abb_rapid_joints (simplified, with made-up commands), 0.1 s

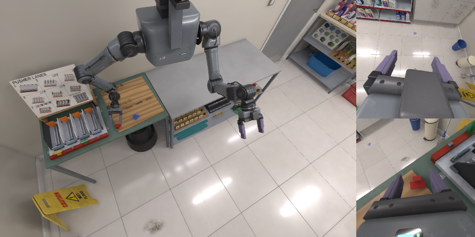R joints -9 65 -102 89 77 -26 -99, 122 -497 924, 73 -24 -64, -32 -95 -1, 68. L joints 33 2 -9 105 19 -86 -10, 674 219 1366, 78 0 -62, 0 -100 0, 94. Torso joints 677. Base. Camera 853 -270 2075, -46 20 -87, 33 94 4
T_ROB_R: MoveAbsJ [-9.5,65.3,-101.5,88.7,76.9,-25.5,-99.0], v10, fine, tool0;
T_ROB_R: g_MoveTo 68.1;
T_ROB_L: MoveAbsJ [32.9,1.7,-9.1,105.2,19.3,-86.4,-10.2], v10, fine, tool0;
T_ROB_L: g_MoveTo 94.0;
Set_torso [676.6];
Set_base [0.0,0.0,0.0];

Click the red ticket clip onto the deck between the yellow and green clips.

T_ROB_R: MoveAbsJ [-9.4,65.2,-101.5,88.7,76.8,-25.6,-99.0], v10, fine, tool0;
